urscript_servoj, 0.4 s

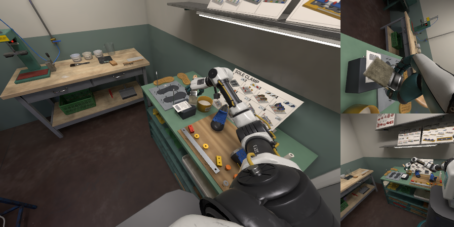R joints 29 51 82 73 -70 -68, 556 -502 189, 41 -19 -89, 59 80 10, 45, tips 17 16 124, 24 76 126, 6 76 126, -10 43 56, -22 42 51. Torso joints 415. Base. Head -30 45. Camera 66 -48 670, 61 -35 -71, -50 -87 0
servoj([0.4978, 0.8889, 1.4283, 1.2821, -1.2232, -1.1840])
rq_move(136)
set_thumb([0.017, 0.016, 0.124])
set_index([0.024, 0.076, 0.126])
set_middle([0.006, 0.076, 0.126])
set_ring([-0.010, 0.043, 0.056])
set_little([-0.022, 0.042, 0.051])
set_torso([0.415])
set_base([0.000, 0.000, 0.0000])
set_head([-0.5242, 0.7845])

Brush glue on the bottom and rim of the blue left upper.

servoj([0.4921, 0.8925, 1.4379, 1.2827, -1.2202, -1.1774])
rq_move(175)
set_thumb([0.018, 0.047, 0.116])
set_index([0.022, 0.060, 0.122])
set_middle([0.006, 0.061, 0.121])
set_ring([-0.011, 0.042, 0.057])
set_little([-0.021, 0.041, 0.051])
set_base([-0.003, 0.016, -0.1283])
set_head([-0.5223, 0.7844])
